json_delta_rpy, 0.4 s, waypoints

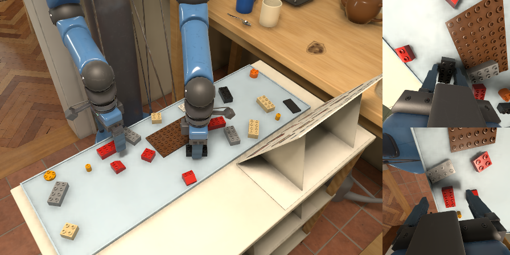R 343 -271 62, 0 0 -100, 100 0 0, 94. L 510 -84 30, 0 0 -100, -80 60 0, 41. Base. Camera 974 -502 804, -51 44 -74, 63 78 3

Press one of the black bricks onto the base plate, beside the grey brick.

{"right": {"position": {"x": 0.0, "y": 0.0, "z": -0.2}}, "left": {"position": {"x": 0.1, "y": -0.1, "z": -2.6}, "rotation": {"roll": -0.1, "pitch": -0.1, "yaw": 0.1}, "grip": 0.03}}
